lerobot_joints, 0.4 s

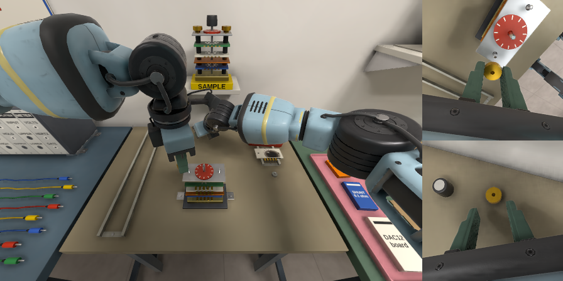R joints 121 8 -103 68 -111 45 40, 704 38 35, 55 32 -77, 52 -86 1, 39. L joints 138 26 -91 109 -73 91 13, 439 68 168, 0 0 -100, -94 -35 0, 24. Torso joints 347. Base. Head 0 43. Camera 217 1 443, 73 0 -68, 0 -100 0
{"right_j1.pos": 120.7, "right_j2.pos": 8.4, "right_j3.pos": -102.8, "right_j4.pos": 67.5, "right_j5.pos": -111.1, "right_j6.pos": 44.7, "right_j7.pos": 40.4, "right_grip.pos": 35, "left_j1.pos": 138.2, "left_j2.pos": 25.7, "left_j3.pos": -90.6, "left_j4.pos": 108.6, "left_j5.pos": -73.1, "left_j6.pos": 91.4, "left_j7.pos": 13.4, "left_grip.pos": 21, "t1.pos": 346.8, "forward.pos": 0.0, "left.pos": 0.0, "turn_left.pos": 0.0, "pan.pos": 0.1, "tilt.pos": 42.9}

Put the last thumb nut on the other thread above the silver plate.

{"right_j1.pos": 120.5, "right_j2.pos": 7.6, "right_j3.pos": -102.8, "right_j4.pos": 66.5, "right_j5.pos": -111.1, "right_j6.pos": 44.9, "right_j7.pos": 40.5, "right_grip.pos": 35, "left_j1.pos": 138.2, "left_j2.pos": 25.8, "left_j3.pos": -90.6, "left_j4.pos": 108.6, "left_j5.pos": -73.2, "left_j6.pos": 91.4, "left_j7.pos": 13.4, "left_grip.pos": 0, "t1.pos": 346.8, "forward.pos": 0.0, "left.pos": 0.0, "turn_left.pos": 0.0, "pan.pos": 0.1, "tilt.pos": 42.8}
